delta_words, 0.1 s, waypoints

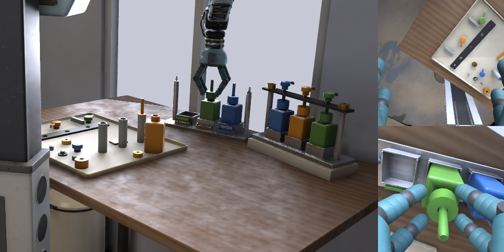R 89 350 1623, 0 100 0, 97 0 -24, 29, tips 19 -22 132, 19 23 131, -19 22 131, -19 -22 131. L -472 25 1593, 0 100 0, 100 0 -9, 112, tips 19 66 131, 19 -66 131, -19 -66 131, -19 66 131. Base. Camera 478, 2 28 96, 100 -6 0

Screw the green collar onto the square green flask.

R right 0 ccw 51 open 1t500500500i500500500m500500500r500500500 L down 1 away 1 tipaway 0 B500500500
